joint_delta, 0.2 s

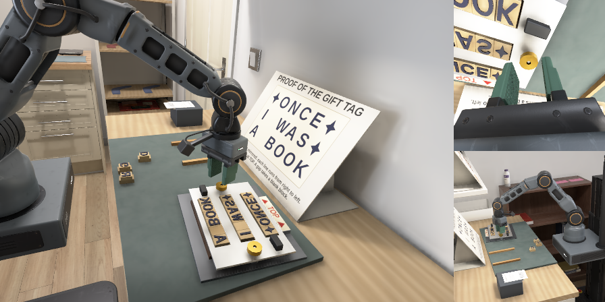R joints 17 31 91 0 58 138, 535 -146 79, 0 0 -100, -42 91 0, 35. Torso joints 458. Base. Camera 303 -653 421, 38 81 -45, 92 -39 8

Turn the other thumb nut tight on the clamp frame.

R500442513500545500500 B500500500
